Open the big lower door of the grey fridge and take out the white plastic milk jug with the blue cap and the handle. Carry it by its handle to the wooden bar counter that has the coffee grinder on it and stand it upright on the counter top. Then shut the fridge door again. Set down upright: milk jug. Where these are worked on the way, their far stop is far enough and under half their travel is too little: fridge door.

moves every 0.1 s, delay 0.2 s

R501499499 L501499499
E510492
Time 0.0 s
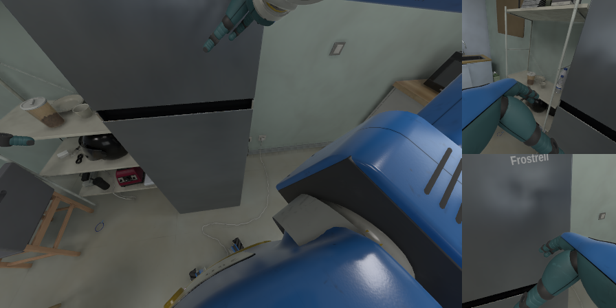C552 R492524356430566526537502593096t515488623i521606624m504606625e598506309 L398544303529565570592500461096t515512623i521394624m504394625e368553198 E467552

E535474
E566450
E590433
E594429
E576443
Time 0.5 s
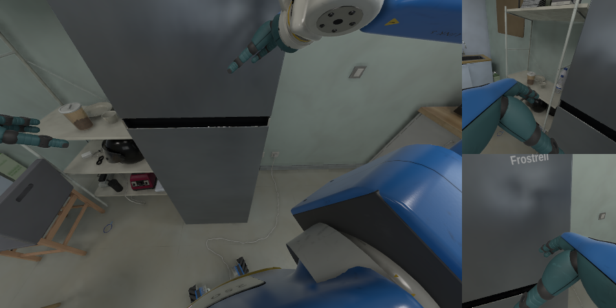C545 R511526353435566537551502586096t515488623i521606624m504606625e609507290 L410546316540565564585500447096t515512623i521394624m504394625e363555217 E476545

hold
hold
hold
hold
hold
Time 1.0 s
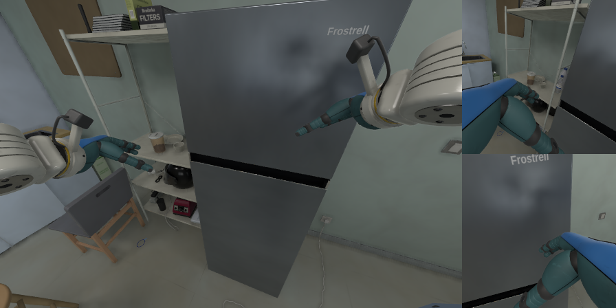C532 R547531340449566555575502566096t515488623i521606624m504606625e621512250 L440550336558565549564500423096t515512623i521394624m504394625e365560256 E494532

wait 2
R500500498 L500500498
R500507498e500507500 L500506498e500508500
R500515498e500516500 L500515499e500517500
R500522499e500522500 L500522499e500523500
R501521499e500522500 L500522499e500523500
R500518499e499520499 L500518499e500520501
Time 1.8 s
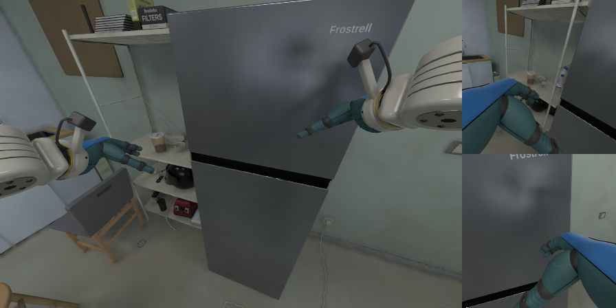C532 R548531340450566556575502566096t515488623i521606624m504606625e621512250 L440551336558565549564500423096t515512623i521394624m504394625e365560256 E494532

R500509498e499512499 L500509499e500512502
hold
hold
hold
hold
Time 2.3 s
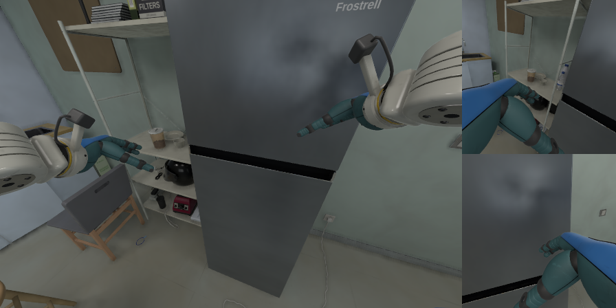C532 R548530340450566556575502566096t515488623i521606624m504606625e621512250 L440550336558565549564500423096t515512623i521394624m504394625e365559256 E494532

hold
B500501499
B499506494
L500499498 B497514485
B496523475
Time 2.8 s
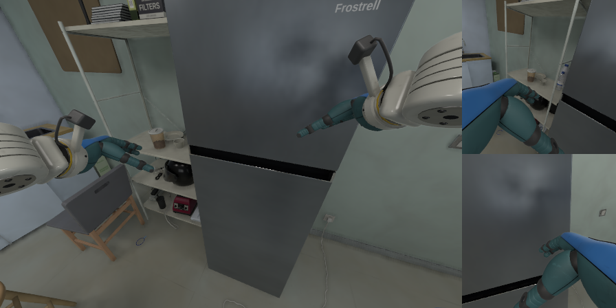C532 R548530340450566556575502566096t515488623i521606624m504606625e621512250 L440550336558565549564500423096t515512623i521394624m504394625e365559256 E494532

R494497496 B495531466
B494540457
B493548450
B492554443
B492560436
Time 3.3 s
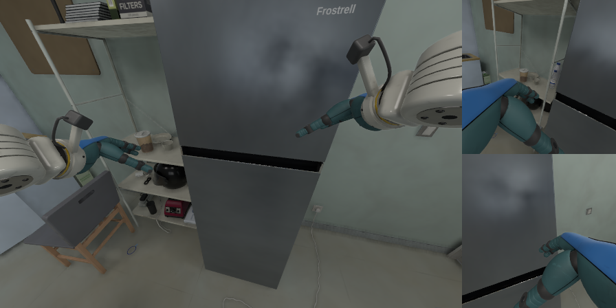C532 R546531340449566555575502566096t515488623i521606624m504606625e618510249 L439550336558565549564501423096t515512623i521394624m504394625e362560255 E494532

B492564430
B491567427
B491570424
B491572422
B492573421
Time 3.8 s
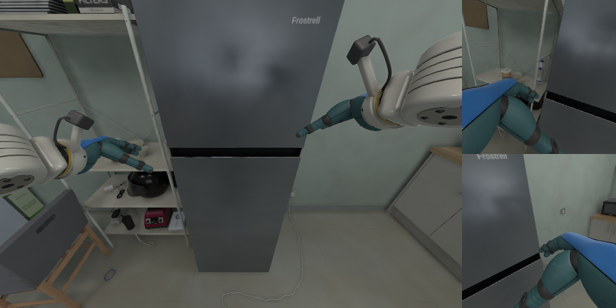C532 R547531340449566555575502566096t515488623i521606624m504606625e622511254 L439550336558565549564500423096t515512623i521394624m504394625e366560253 E494532

B491571423
B491569425
B491567428
B492563433
B493556440
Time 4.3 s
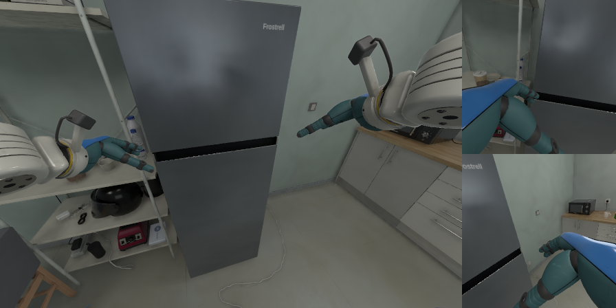C531 R548530340450566556575502566096t515488623i521606624m504606625e624512255 L440550337558565549564500423096t515512623i521394624m504394625e368560254 E494532

B493550445
B493543453
B494536461
B496527470
B497518480
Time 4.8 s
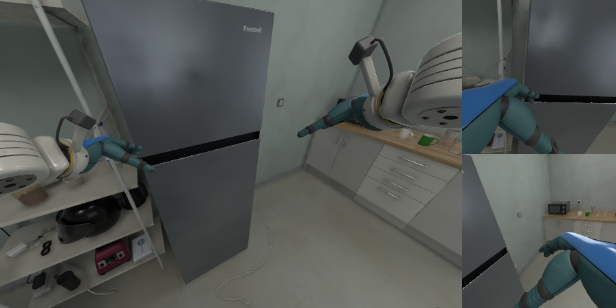C532 R548530340450566556575501566096t515488623i521606624m504606625e624512253 L440551336558565549564500423096t515512623i521394624m504394625e368559256 E494532

B498509490
hold
hold
hold
hold
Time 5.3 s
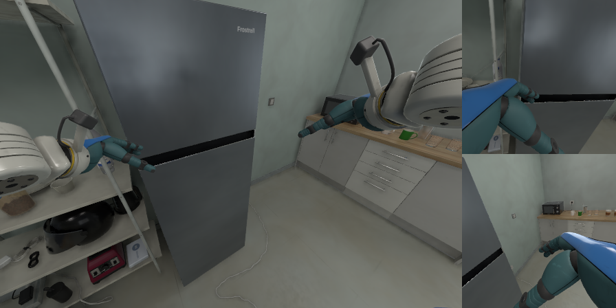C532 R549530340450566556575502566096t515488623i521606624m504606625e623513250 L441551336558565549564500423096t515512623i521394624m504394625e367559257 E494532

hold
hold
hold
hold
hold
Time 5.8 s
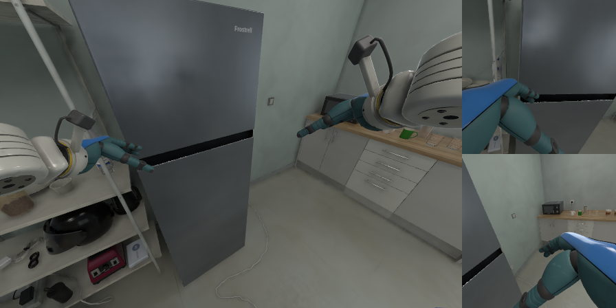C532 R548530340450566556575502566096t515488623i521606624m504606625e621512250 L440550336558565549564500423096t515512623i521394624m504394625e365560256 E494532

hold
R502501499499501503500t500506501i500494501m500493500 L498500498t500494501i500506501m500507500
R503503498497503507500t500512501i500488501m500488500 L494503498501499501500t500489501i500512501m500512500
R504506499495505513500i500486501m500488500 L487508498t500489501i500514501m500512500
R506510499492507518500t500504500i500495500m500501500 L481512498502498502500t500487500i500512500m500512500
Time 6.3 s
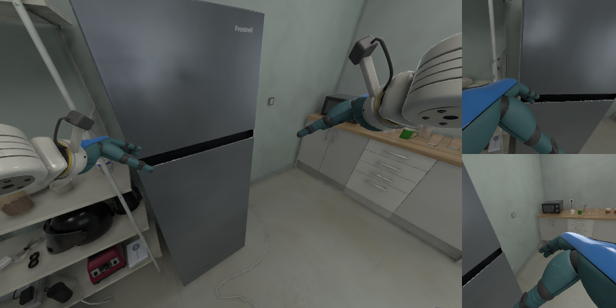C532 R548531340448565555576504565096t515491624i521602625m504603625e621512250 L439551336558565549564500423096t515509624i521398625m504397625e365560256 E494532

R508516501487510526500t500511501i500494501m500497500 L472517498503497503500t500488500i500511500m500512500
R509520502483513531500t500504500i500498500m500495500 L467521498504496504500t500488500i500511500m500512500
R508523502481514534500t500515501i500492501m500493500 L464524498503496504500t500487500i500511500m500512500
R506524502480514534500t501527497i499482499m500490499 L463524497503495504500t500489500i500511500m500512500
R503524503479513534500t500505500i500498500m500498500 L463524497504495505500t500490500i500505500m500505500
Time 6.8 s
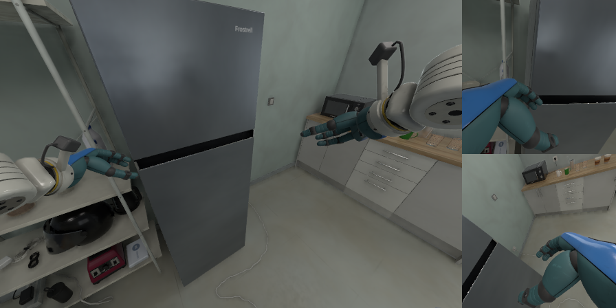C532 R551538341433552553574547547072t515505625i521590626m504593625e626523254 L427559336553565554568507427059t515490624i521417626m504416625e363566243 E494532

R500524502479512533500t500490499i500506499 L464524497504496505500t500498500i500505500m500505500
R497524501478512533500 L464524496504496505500t500498500m500503500
R495523501478511533500m500502500e504532503 L464524495504496506500t500498500i500503500m500502500
R491521501477511533500m500501500e502528503 L465524494504496507500t501485497i500510498m500505499e510518467
R488520501477511533500 L464525493504496507500t500495499i500504499m500502499
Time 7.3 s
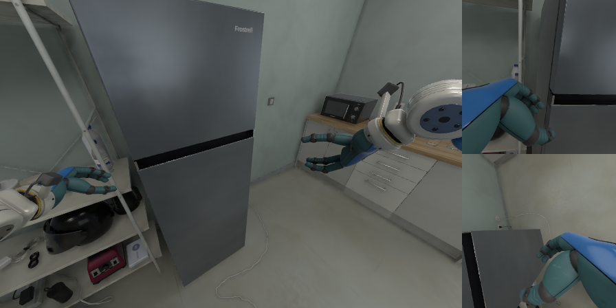C532 R550550343421528555537592507068t515506624i521589626m504590625e630542259 L408572335543566562572517432040t515481624i521427626m504426625e365580225 E494532

R484518502477511532500 L465524492504496507500t500501500i500499500m500501500
R481518502476511532500 L465526492504496508500
R477515503476511531500 L466525491505496509500m500499501
R473514503475511530500 L466526489505496510500e517515473
R469512503473511529500 L467526487505496511500e518513474
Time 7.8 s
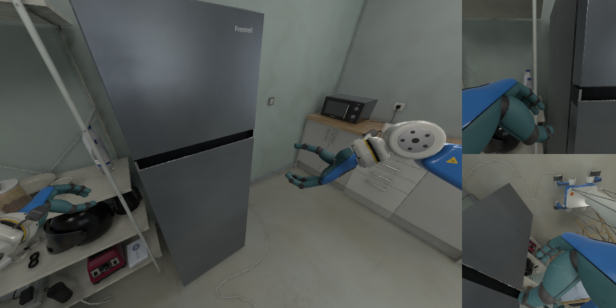C532 R543559345423507563479592465071t515504624i521590625m504590625e631557261 L389585333530566569573531439034t515478624i521429625m504428625e371589209 E494532

R465511503472510529500 L468526486504496512500
R460509504470510527500 L469527485504496512500
R456509504468509525500 L469527485504497513500
R452508505466508523500 L469527484503497515500
R448507505466507521500 L471526483502497515500
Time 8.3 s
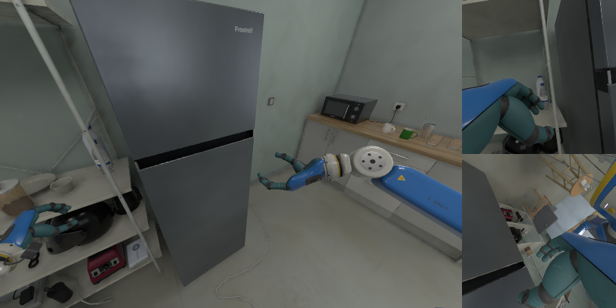C532 R523566348435507575432538437072t515504624i521590625m504590625e626570271 L370600326510564576567552447036t515479624i521428625m504428626e383598194 E494532

R445507506464506518500 L476523484502497514500
R443507506463505515500 L481518487501498511500
R442507508462505513500 L487512490500498508500
R443508510462506511500e466482548 L492506494500499505500
R444509512462506510500e462481546 L496502497
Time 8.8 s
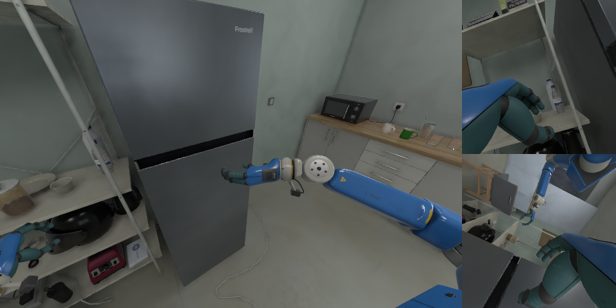C532 R496572352437535570422474442072t515504624i521590625m504590625e614570292 L359611319493563577556566451036t515479624i521428625m504428626e392604189 E494532

R443510513463507511500
R443509513466508514500
R444509512469509517500
R444511509472511521500
R444513506476514524500
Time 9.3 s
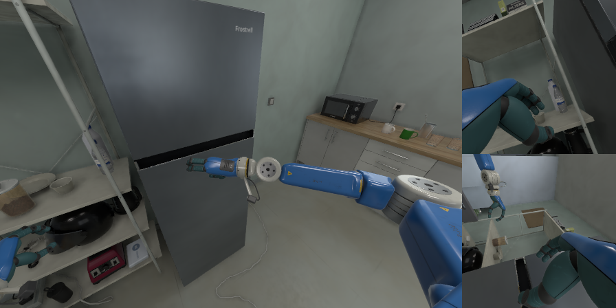C532 R470578356434557550427436477072t515504624i521590625m504590625e599562309 L358612319492563577555567451036t515479624i521428625m504428626e393605189 E494532

R445517503479520526500e443531517
R447521502480525525500
R451523501482528523500
R455524500482530521500
R465519500486527518500e433549482
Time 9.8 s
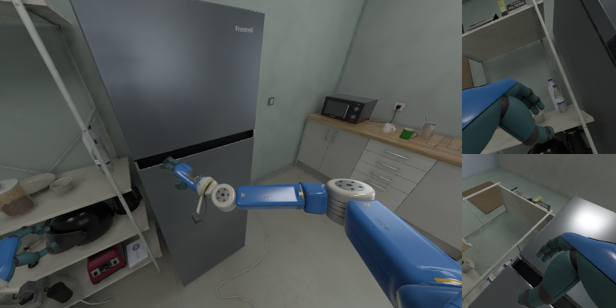C532 R442586359427547550461412526072t515504624i521590625m504590625e572572320 L358612318492563577556567451036t515479624i521428625m504428626e393605188 E494532

R475512499490523515500e443534481
R485506499493516511500
R493502499496510507500
R499500500498505503500
hold
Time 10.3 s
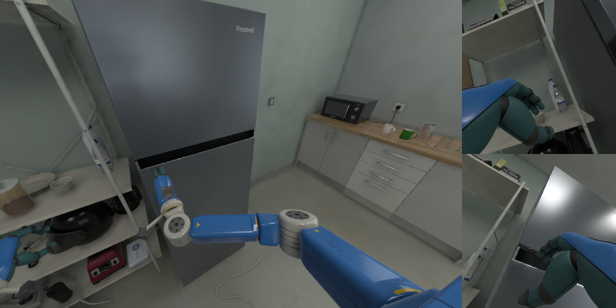C532 R428594360437541566500415552072t515504624i521590625m504590625e543593313 L358612319492563577556567451036t515479624i521428625m504428626e394605189 E494532

hold
hold
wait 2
L501498498
R502497498 L502497498
L502496498
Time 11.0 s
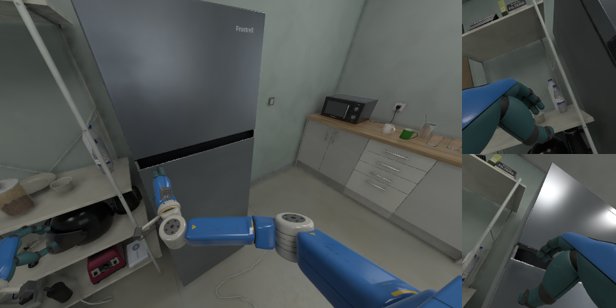C532 R427594360439541568502415553072t515504624i521590625m504590625e540595311 L358612319492563577556567451036t515479624i521428625m504428626e394605189 E494532

R502497498
hold
hold
R496499508501500501500
R490500517502500502500
R485501525502500502500
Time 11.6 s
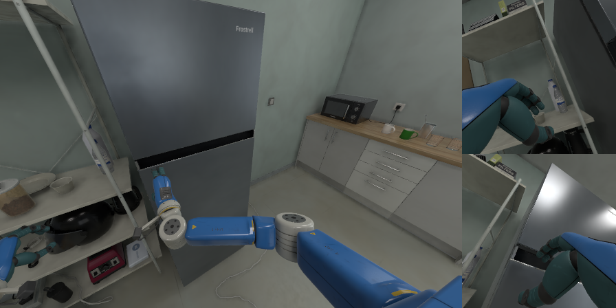C532 R427594360439541568502415553072t515504624i521590625m504590625e540595311 L358611318492563577556567451036t515479624i521428625m504428626e394605188 E494532

R484502527502499502500
R486501524502499502500e478489500
R489501519
R492499514
R495499512
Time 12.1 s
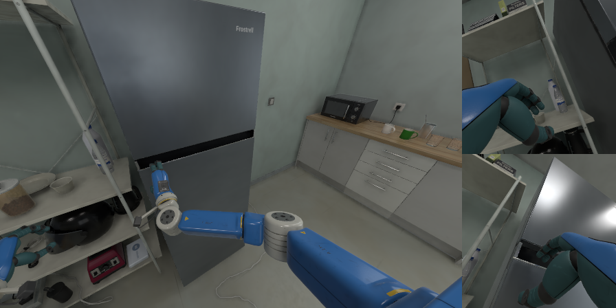C532 R420595372437537569505414550072t515504624i521590625m504590625e531592311 L358612318492563577556567451036t515479624i521428625m504428626e394605188 E494532

R495499510e486491500
R495500510e486489501
R496499507498500498500e489489503
R498500504495500496500e495489504
R501500501492501492500
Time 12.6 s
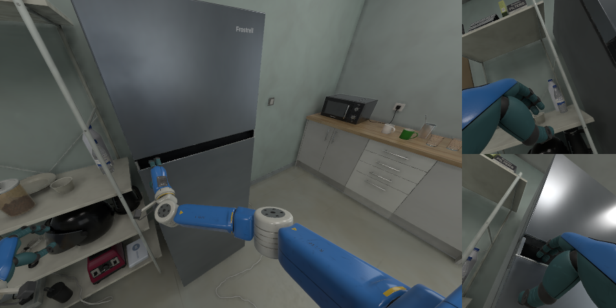C532 R416596379437536569505414550072t515504624i521590625m504590625e525588311 L358612318492563577556567451036t515479624i521428625m504428626e394605188 E494532

R503501499489501489500
R504501497486500487500
R504500497485500487500
R503498497485500487500
R502497497486500487500e496477508
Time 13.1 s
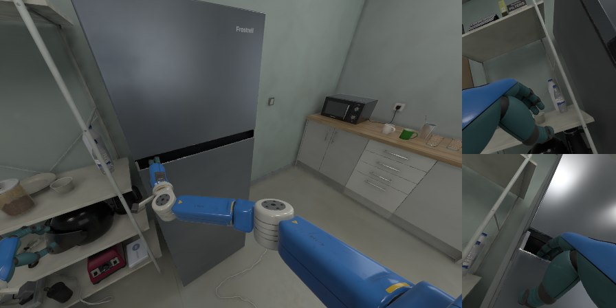C532 R416598379444555562494422563072t515504624i521590625m504590625e526583313 L358612318492563577556567451036t515479624i521428625m504428626e394605188 E494532

R502497497487500488500
R503498497489499490500
R505498495492499493500
R507498492496499496500
R509498490499498498500
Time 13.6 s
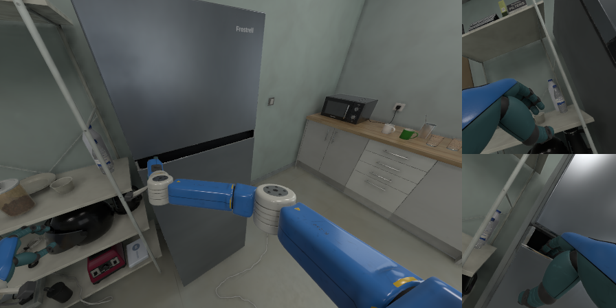C532 R417598378458578546479442578072t515504624i521590625m504590625e525574317 L358612318492563577556567451036t515479624i521428625m504428626e394605188 E494532

R511499489500498500500
R512499488501498500500
R515498484501498500500i499493501
R522497478501496500500i499489501m499494499e523504505
R530497470501495501500i498486502m499492500e532511504
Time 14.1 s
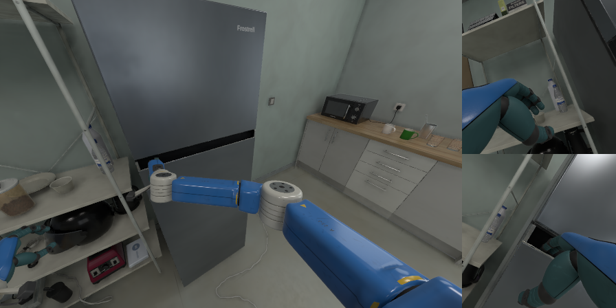C532 R421599374460581542474446580078t515504624i522598624m505595625e531573318 L359612318492563577556567451036t515479624i521428625m504428626e395605187 E494532

R539498464502494501500i498485502m499491500
R546499462503492501500i498488501m499493500
R547501465502491500500i499491500
R546502468501491499500m500501500e552502498
R545501470501491499500i500501500m500504500e553497496
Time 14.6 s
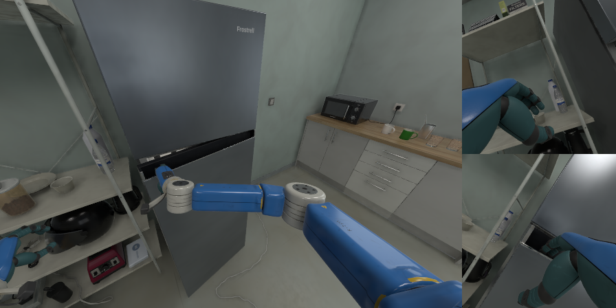C531 R433598362456580540465444575069t515503624i521587626m504588625e548577321 L359611318492563578555567451036t515479624i521428625m504428626e395605189 E494532

R546500470502490499500i501506500
R548499471502490499500i501507500
R551499473502490499500i501505500 L502498498
R553499476502490499500i500503500e560485479 L511500499500503503500
R555500478502490499500e561480474 L522502500501506505500
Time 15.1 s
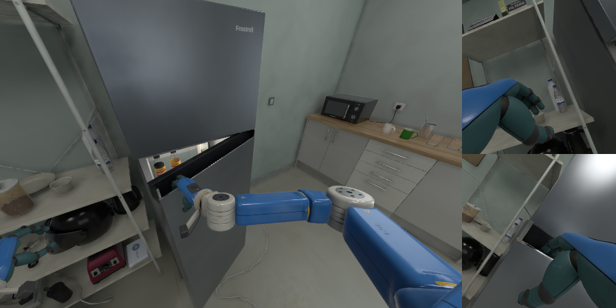C532 R458598345451580534451442566071t515503624i521590625m504590625e581576316 L358611318492563577556567451036t515479624i521428625m504428626e394604188 E494532

R556500480502490500500e560477468 L535505500501510508500
R556500482501490500500i499498500e556475463 L543507501501513510500
R556499485501490499500 L547508501501515512500
R555499488502490499500 L548508502501516512500
R555500491502490500500 L549509502501516512500
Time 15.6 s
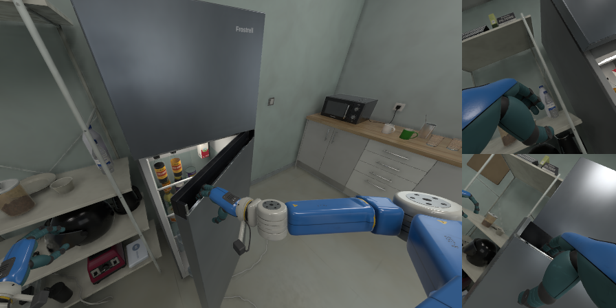C532 R481599336447580529441441555073t515503624i521592625m504590625e605568303 L370614319496561579542573446036t515479624i521428625m504428626e396606186 E494532

R555500493502490500500i500498500 L549509502501517512500
R556500495502490499500 L549509502501517512500
R556500497502490499500 L547508502501516512500
R557500500502490500500 L548508502501516512500
R557500503501490500500 L548509502501516512500
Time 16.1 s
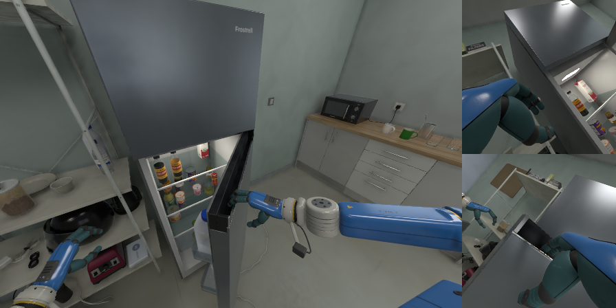C532 R508599331443579522432440542072t515503624i521590625m504590625e625554279 L394619321505560580509579440036t515479624i521428625m504428626e396605186 E494532

R556500505502490500500e506486475 L548509502501516512500
R555500508502490500500e503488484 L548508503501516512500
R555500510502490500500e502492489 L548508503501516512500
R554499512502490500500e500497498 L548509502501516512500
R551500514502490500500 L547509502501516512500
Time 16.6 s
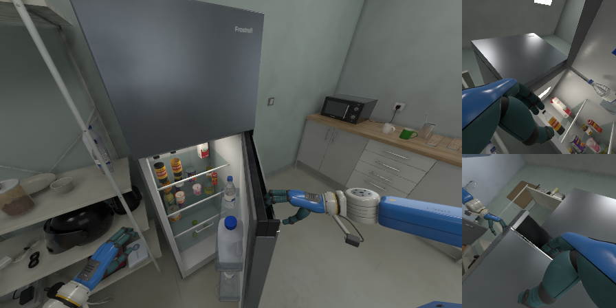C532 R536599333441579515426439527072t515503624i521590625m504590625e630546262 L418624322514560579476579444036t515479624i521428625m504428626e391604191 E494532

R548500515502490500500i499499501 L547508503501516512500
R541500514501492500500 L546508503500516511500
R535499513501493500500 L543507502500515511500
R527499511501494500500i500499500 L534506501501512509500
R520499508501495499500i501501499 L523504500501508506500
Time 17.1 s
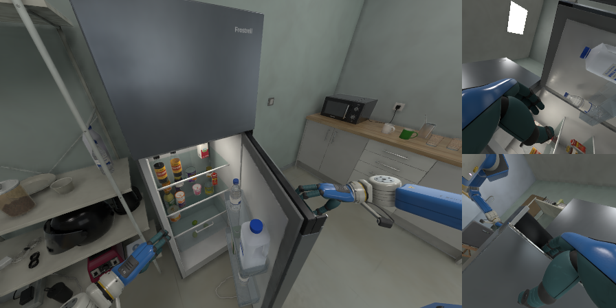C532 R561600339439579508422438512072t515503624i521590626m504590625e630549263 L442629324522562575446572456036t515479624i521428625m504428626e382603205 E494532

R510499503 L511501499500505503500
R502498499i501503499 L503499498
Ri501503500
Ri501503500
Ri501503500
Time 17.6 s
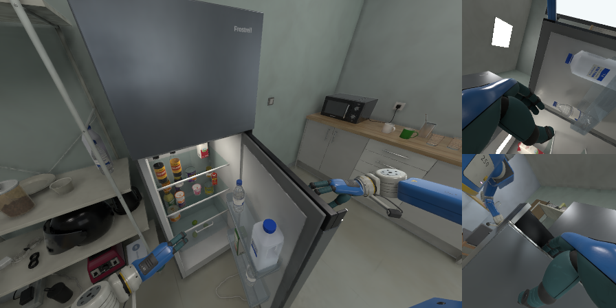C532 R570600343439579505421438506071t515503624i521588625m504590625e629553266 L453631324525564572434566464036t515479624i521428625m504428626e376600215 E494532

Ri500502500
Ri499500500
R498499500i499499500 L498499500
hold
hold
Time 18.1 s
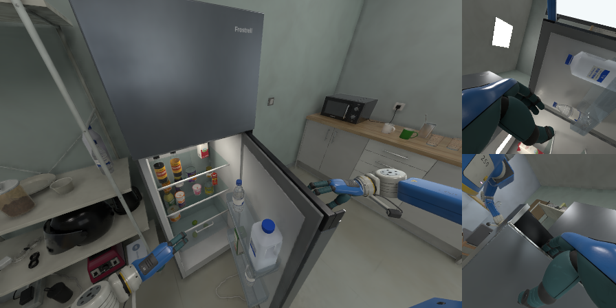C532 R570600343439579505421439506073t515503624i521592625m504590625e629552266 L453631324525564572434566464036t515479624i521428625m504428626e377600216 E494532

R499498499
hold
hold
L509502497501502502500
L521507496503504505500
L535512495504507508500
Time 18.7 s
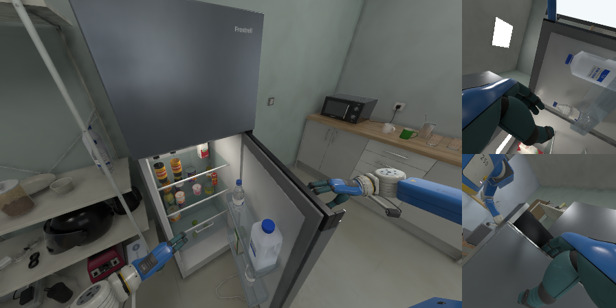C532 R570600343439579505421439506072t515503624i521591625m504590625e629553267 L453631324525564572434566464036t515479624i521428625m504428626e377600216 E494532

L543515495504509510500
L549516494505512511500
L550517493506512512500e504507547
L550516491506513512500e506505550
L548514490506513512500e508502552
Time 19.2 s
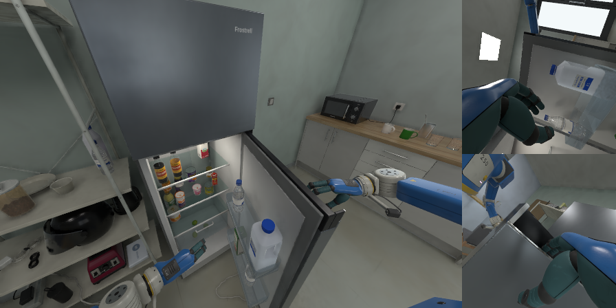C532 R570600343439579505421439506072t515503624i521591625m504590625e629553267 L470638322526563573422558477036t515479624i521428625m504428626e379605228 E494532

L545512490507514512500
L542510490507514512500
L540508490507514511500
L538507489508513511500
L536505489508513511500
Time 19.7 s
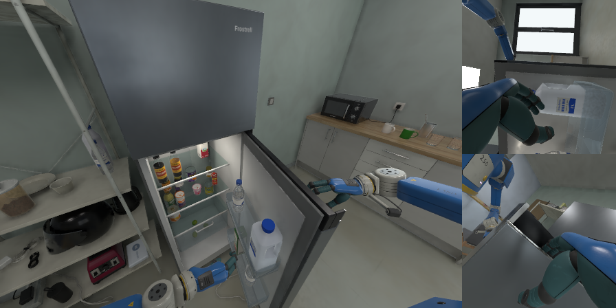C532 R570599343439579505421439506072t515503624i521591625m504590625e629552266 L495645318529560575409541503036t515479624i521428625m504428626e384606252 E494532

L535504488508514511500
L535503488509514510500
L533503488509513510500
L533503488509513510500
L532502490509513510500e534482543
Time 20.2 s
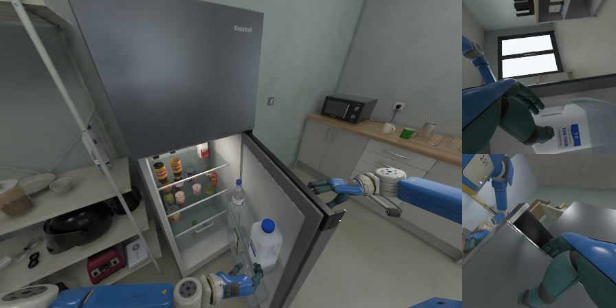C532 R570599343439579505421439506072t515503624i521591625m504590625e629552266 L514648313536555576407521529036t515479624i521428625m504428626e394603275 E494532

L529504498508511508500e534484536
L526505507506508506500
L521507517
L517507523
L513507523
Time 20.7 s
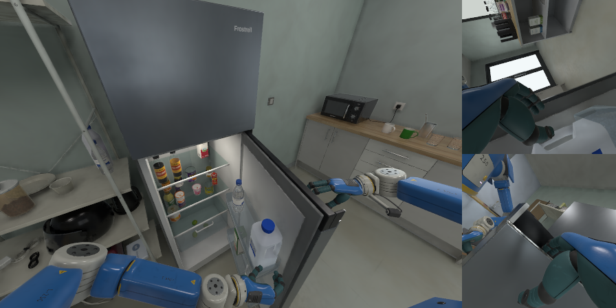C532 R569599343439579505421439506072t515503624i521591625m504590625e629552266 L530650311543550576413501549036t515479624i521428625m504428626e410597292 E494532

L510505519
L505502510
hold
L499498499
hold
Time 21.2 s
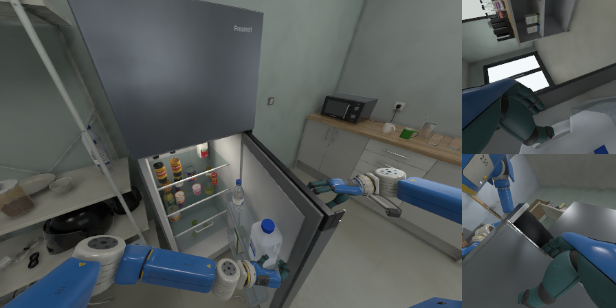C532 R569599343439579505421439506072t515503624i521591625m504590625e629552266 L536654321543550575413500550036t515479624i521428625m504428626e418597295 E494532

hold
L502501505
L505503511500501501500
L507504514
L506504514
L504504512
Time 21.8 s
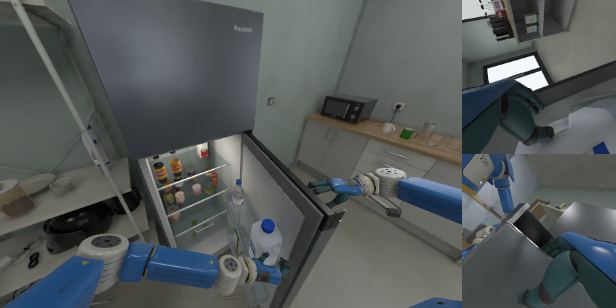C532 R569599343439579505421439506072t515503624i521591625m504590625e629552266 L538655324543550575414500550036t515479624i521428625m504428626e420597296 E494532

L502503510
R498498498 L501503509
L500503510
L501503510
L501503508t499501500
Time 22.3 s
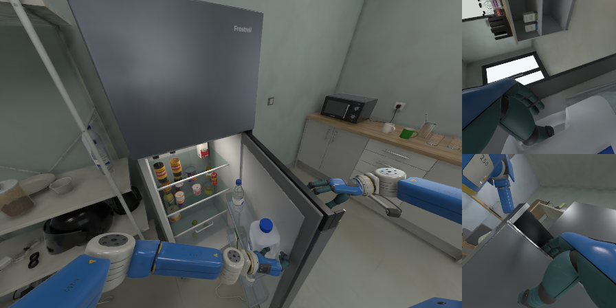C532 R569599343439579505421439506072t515503624i521591625m504590625e629552266 L540657330543550575414499550035t515478624i521428625m504428626e423597297 E494532

L500502505
hold
hold
L499498499t500501501
hold
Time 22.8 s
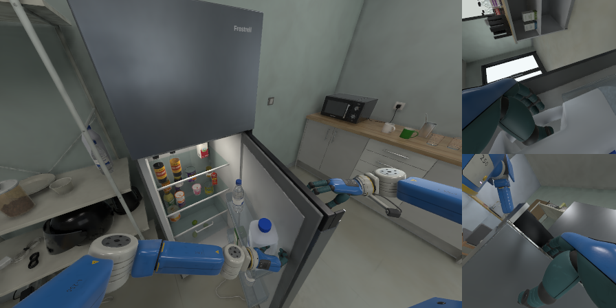C532 R569599343439579505421439506072t515503624i521591625m504590625e629552266 L540659333543550575414500550035t515478624i521428625m504428626e425598297 E494532

L498498498
L497498497
L495499496t500495499i500502500m500502500
L495499496t501489498i500506499m500504499
L495499496t501484496i500509498m500506498
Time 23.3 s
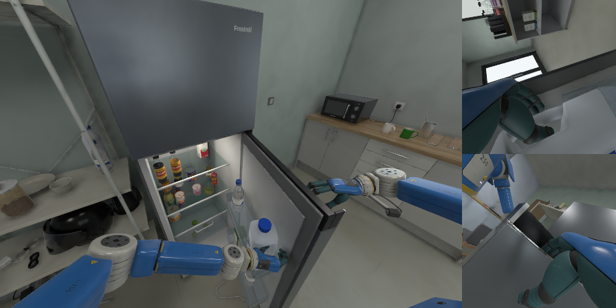C532 R569599343439579505421439506072t515503624i521591625m504590625e629552266 L540659333543550575414500550036t515479625i521428625m504428626e425598297 E494532

Lt500501500i500500501m500501500
L499498499i500497501
L500498499t499509502
Lt500498501i500505500m500504500
Lm500505500
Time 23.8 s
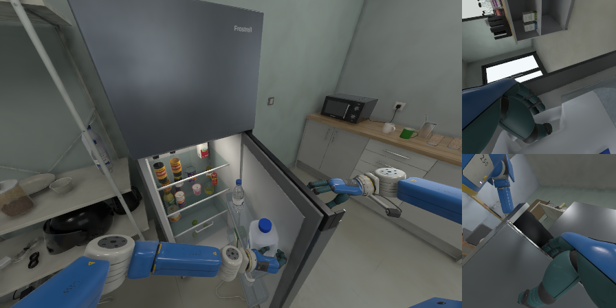C532 R569599343439579505421439506072t515503624i521591625m504590625e629552266 L539659332543550575414500550028t515474624i521431626m504431625e423598296 E494532

Lt500493500m500505500
Lt500494500i500506500m500505500
Lt500495500i500501500m500505500
Lt500500499m500505500
Lt501486495i499510496m500504498
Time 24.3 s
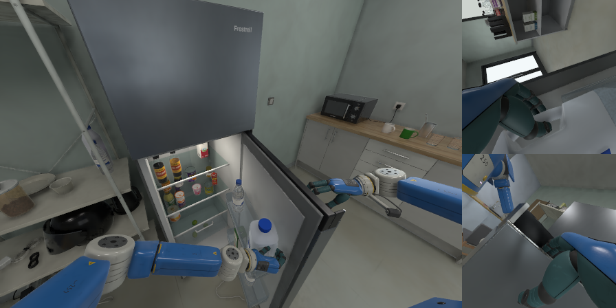C532 R569599343439579505421439506072t515503624i521591625m504590625e629552266 L539659332543550575414500550018t515470625i521437626m504437626e423598297 E494532

Lt503472489i499520493m500508496
Lt505462482i499526489m500511494
hold
Lm501512494
hold
